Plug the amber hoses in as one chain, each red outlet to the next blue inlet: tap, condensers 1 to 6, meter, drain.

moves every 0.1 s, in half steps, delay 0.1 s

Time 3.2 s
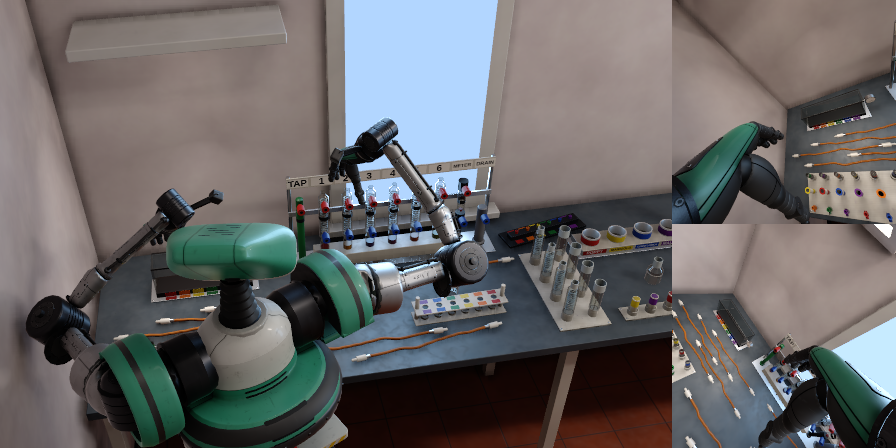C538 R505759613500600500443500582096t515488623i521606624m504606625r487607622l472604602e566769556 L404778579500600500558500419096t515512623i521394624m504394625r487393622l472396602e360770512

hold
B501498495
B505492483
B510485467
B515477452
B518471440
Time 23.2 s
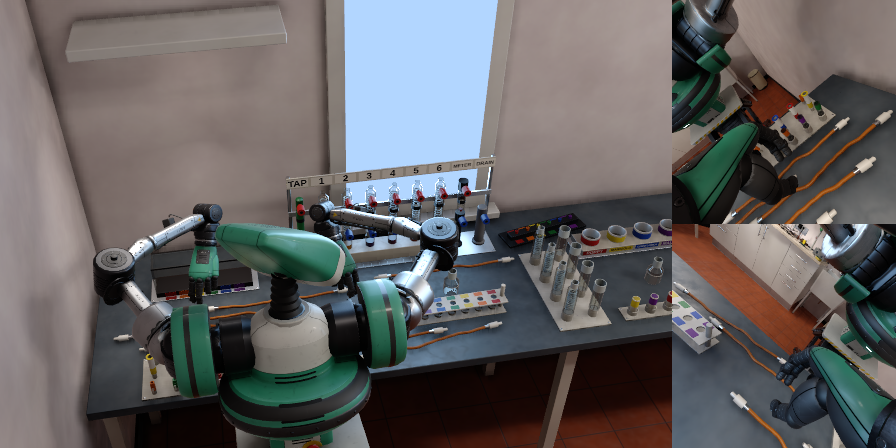C538 R504846622508600503537500407029t515525624i524568626m506569625r490541566l479539559e561796607 L404846616491600500497500600029t515475624i524431625m506431625r490460567l479461560e369790573

R473506508501506498500e475490511 L479512504e492496492
R449508510501510498500e454476519 L458520506500496496500e493488490
R429508517501512498500e435466524 L440526508499494493500e492482488
R410508521502516501500e415464524 L423534512499492493500e490482487
R399508525502520501500e405480522 L415538515501490492500e488498488
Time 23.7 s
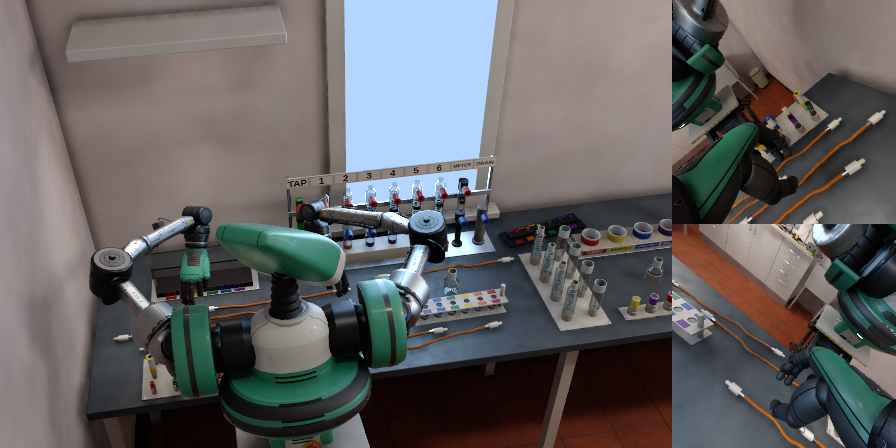C538 R493848625509600502530499405029t515525624i524568626m506569625r490541566l479539559e547790612 L394851618495600499493500600029t515475624i524431625m506431625r490460566l479461560e366788571

R398514527502520501500e405500517 L419534515501492492500e490512493
R404526523502518501500 L432532510501494494500
R418538518502514501500 L453524508501496498500
R434542515500510500500 L472512505
R456538511 L488504501
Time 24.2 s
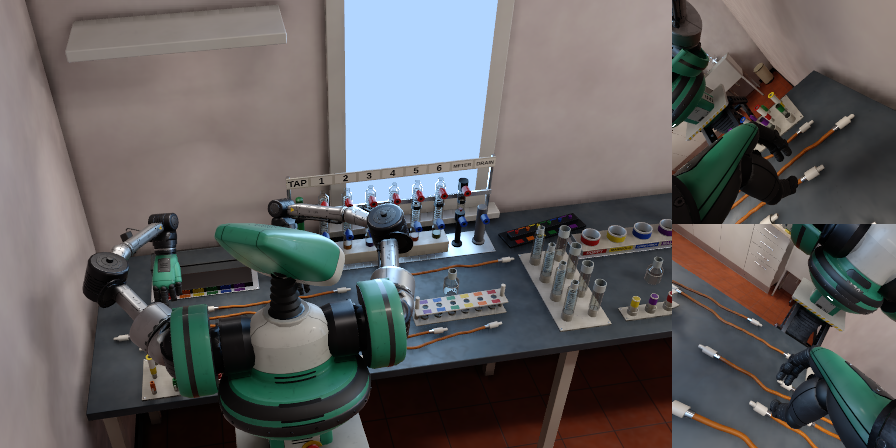C538 R468854632510599501515500401029t515525624i524568626m506569625r490541566l479539559e524794615 L377859622500600500487500599029t515475624i524431625m506431625r490460566l479461560e365791569

R475528507502502501500 L496502498500500500500
R490516502
hold
hold
R501500498
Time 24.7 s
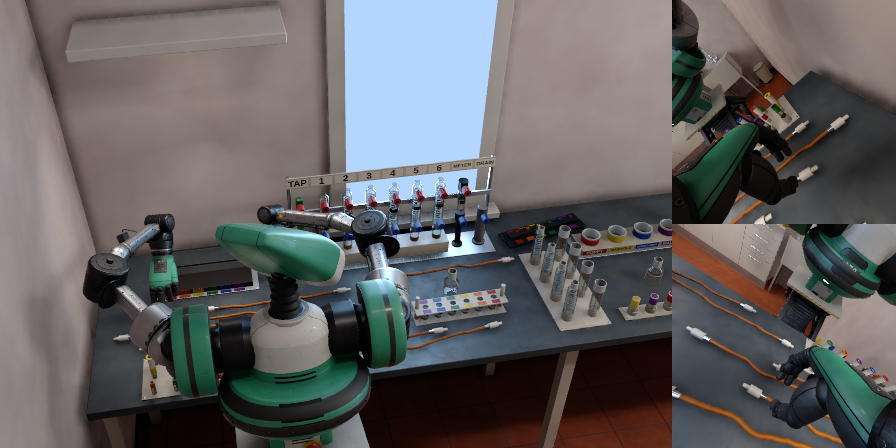C538 R463859633510599501513500401029t515525624i524568626m506569625r490541566l479539559e520796615 L376859622500600500487500599029t515475624i524431625m506431625r490460567l479461560e365791569

R501502498 L502502501
R504508500499502502500 L504514502
R513516501500502504500 L505528502
R521530503499502508500 L507546503
R527540503498500510500 L507556503
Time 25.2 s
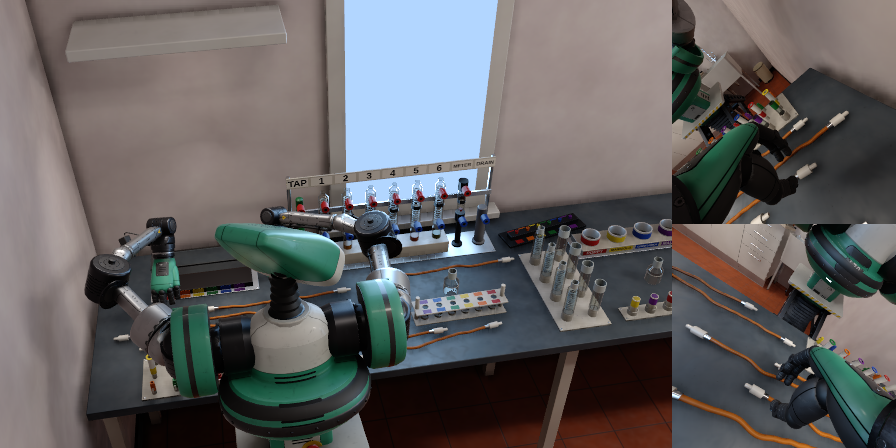C538 R465863633507600501512500401029t515525624i524568626m506569625r490541566l479539559e524798616 L377865622500600500487500599029t515475624i524431625m506431625r490460567l479461560e366793571

R523544502498500510500 L505552502
R517542501 L502540501
R509534500 L501530498
R503526499 L501522498
R500520500 L500514500
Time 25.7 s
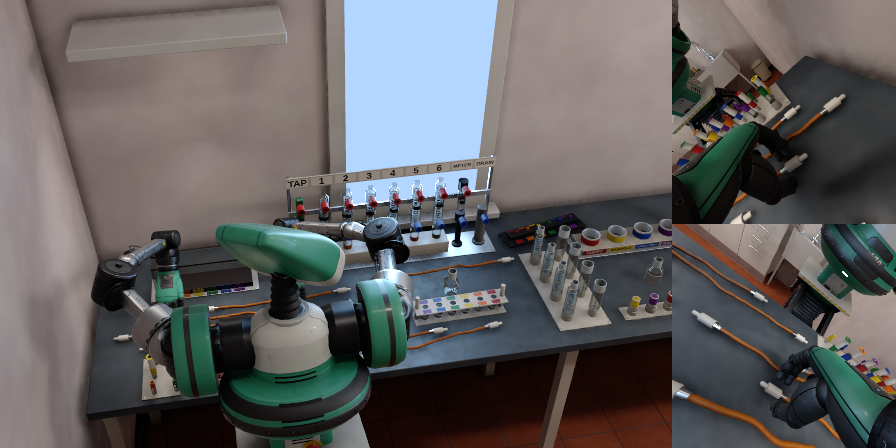C538 R469873634503600500512500401029t515525624i524568626m506569625r490541566l479539559e528802616 L377875622500600500487500599029t515475624i524431625m506431625r490460567l479461560e367798573

R500516500 L500510500
R501510498
R500506500
R500504500
Lt499501500
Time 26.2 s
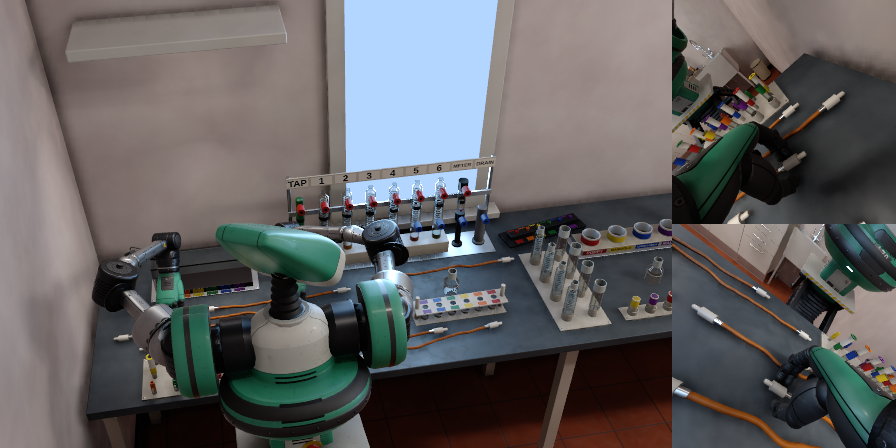C538 R469875633502600500512500401029t515525624i524568626m506569625r490541566l479539559e527804616 L377876623500600500487500599028t515475624i524431625m506431625r490460567l479461560e367799573

R500500500499502502500
hold
R499498502500500500500 Lt499501501
hold
hold
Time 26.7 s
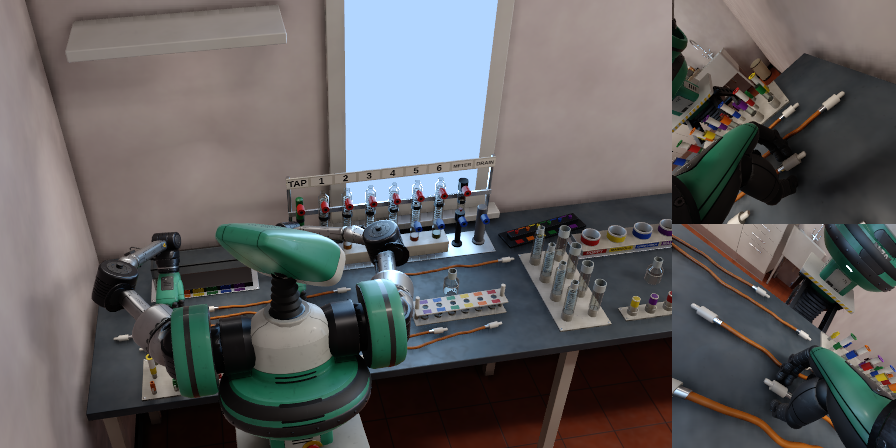C538 R469875634502600500511500401029t515525624i524568626m506569625r490541566l479539559e527804616 L377876623500600500487500599028t515474624i524431625m506431625r490460566l479461560e367799573

R498498499 Lt499502500
hold
R499500497
R499504497
R499508497 Lt499502501
R498508499
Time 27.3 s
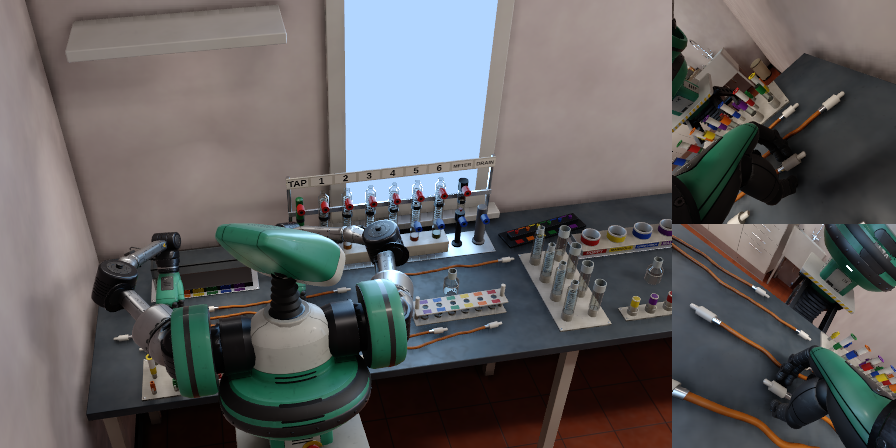C538 R469876633502600500511500401029t515525624i524568626m506569625r490541566l479539559e527804616 L377876623500600500487500599028t515475624i524431625m506431625r490460566l479461560e367799573

hold
hold
Rt500502500i500496500m500497500 Lt499498500i500503500m500503500
Rt500504500i500494500m500495500 Lt500495500i500505500m500505500
Ri500494500 Lt500494500i500505500m500505500
Rt499505500i500494500m500495500 Lt500494500i500505500m500505500
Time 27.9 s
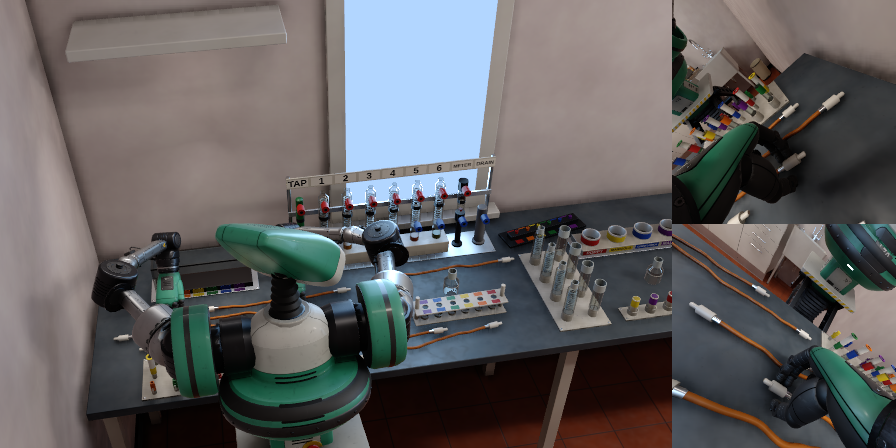C538 R469876633502600501511500401023t516526625i524563626m506564625r490541566l479539559e527804616 L377876623500600501487499599023t515473625i524435625m506436625r490460567l479461560e367799573

Rt499505500i500494500m500495500 Lt500493499i500505500m500505500
Rt499506500i500494500m500495500 Lt500492499i500506500m500505500
Rt500506500i500493500m500495500 Lt500492499i500506500m500505500
Rt500507499i500493499m500495500 Li500506500m500505500
Rt500503499i499499499m500495500 Lt500499500i499501500m500505500
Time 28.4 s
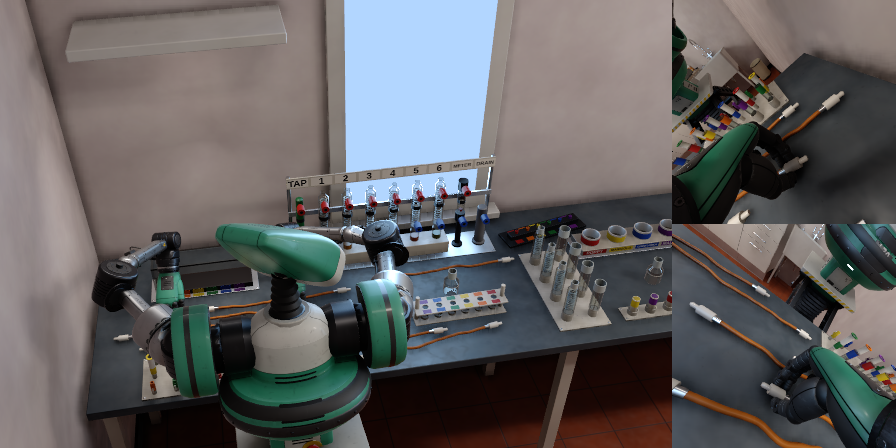C538 R469876633502600501511501401013t515529625i525555627m506557626r490541566l479539559e527804616 L377876623500600501487499599012t515469625i524442626m506443626r490460566l479461560e367799573

Rt500508498i499495498m500498499 Lt500493498i499504499m500502499r500500499l500500499
Rt501517495i498491497m500496497r500500498l500501499 Lt501484495i498507497m500504497r500500497l501499498
Rt502525492i497488496m500493496r500500497l501500497 Lt502476491i498511495m500507495l501500497
Rt502527491i497488495m499491495l501500497 Lt502476491i498512495m499509495r500500497l501500497
Ri497487495r500500497l501500497 Lr500500497
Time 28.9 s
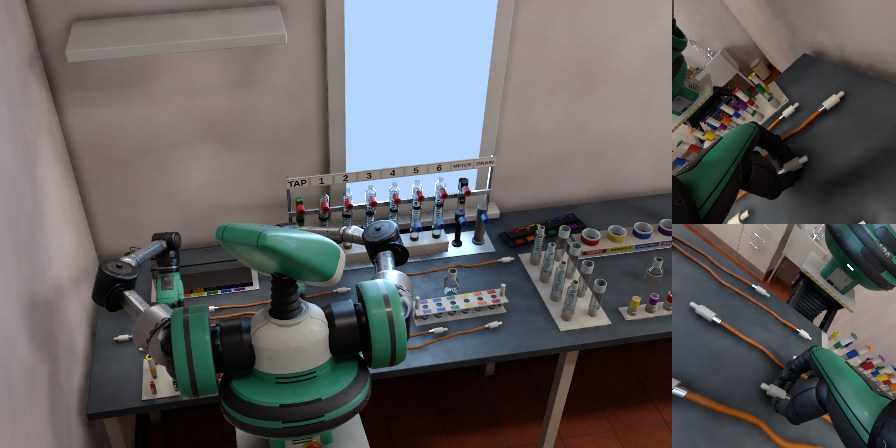C538 R469876633502600501511500401010t515530625i524554626m506556625r490540563l479539557e527804616 L377876623500600501487499599009t515467624i524443626m506444625r490460563l479461557e367799573

Rt503525491r500500497 Lr500500497l501500497
R500500500l500500498 L499502497r500500497
R500494500r500500497l500500498 L499494497500502500500
R500480500500494500500 L499480497500506500500r500499497l500500498
R502466501500486500500t502518495i496490496m501494498r500501497l500501498 L501464498500514500500
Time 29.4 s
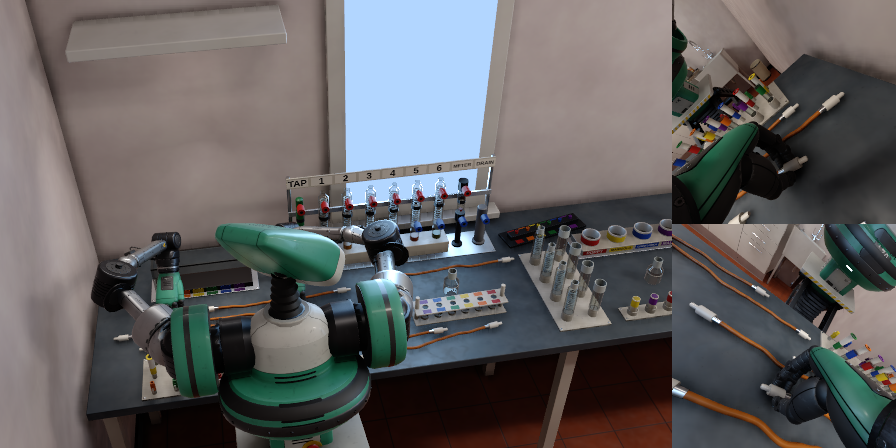C538 R469874633502600500513500401009t515531625i526554626m505556625r491540559l479539553e527803616 L377875622500600500489500599009t515467624i525443626m505444625r490460559l479461554e367798572

R502454501501476503500 L501450498499522502500
R501446503501468503500m500494497r499501498 L501440498499528502500r499499498l500499499
R503442503501464503500r499501499l500501499 L501434498501530503500e497460492
R503442503503464503500 L503432497503532503500e496458489
R500444504502464505500e496462498 L505428498503532503500r500498499l500499499e499458487
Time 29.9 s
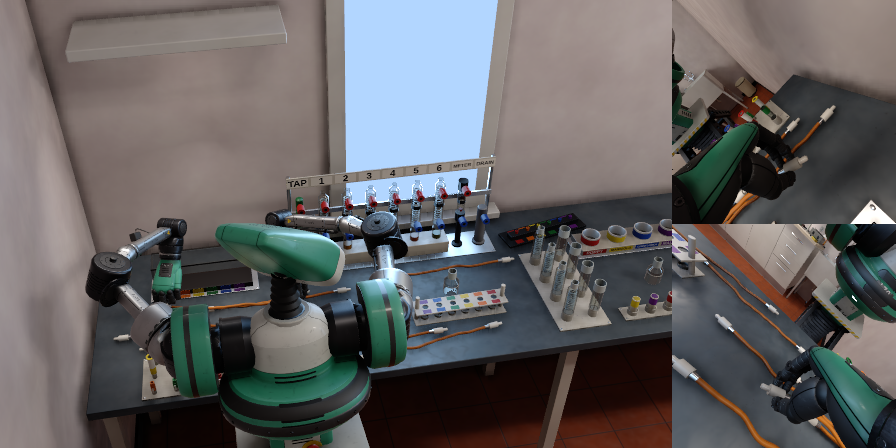C538 R469861634499600502539503408010t515530625i525555626m506556625r490542557l478541551e526796616 L378859622498600502514498599009t515467624i525443626m505444625r490459557l479460552e366789570

R498444504503464508500t503519494r500502499l500501499e495454496 L510426498503532503500
R497448503503464508500t503521493i497488495m500494497e494450493 L513426499505532504500
R494452504502466510500t502519494i497489496m500495498e492448492 L518426499507530505500e502448486
R491458505502466510500t502520494i497488496m500494498e493454490 L522428499508530506500e508448486
R490460507503464512500t501518494i497489496m500495498e497462492 L526426501508530506500e507452484
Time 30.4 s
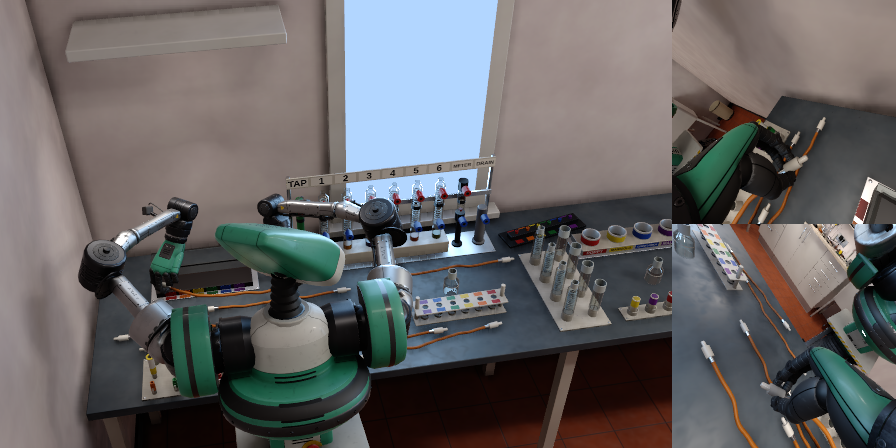C538 R467848635490599504566509425010t516531625i525555627m506556625r490543556l478542550e525783614 L382840622496600509541494591009t515467624i525443626m505444625r490457556l478459551e366776566

R487462505503464512500e498460490 L528426501510532507500e511446481
R487466505502464514500i496488495e498462490 L530426500511532505500e514446482
R485470504502464514500 L532428501512532503500e511456481
R482472505505466513500 L534430502512530503500e512456479
R479478504507466514500 L538436504513530501500e515454476
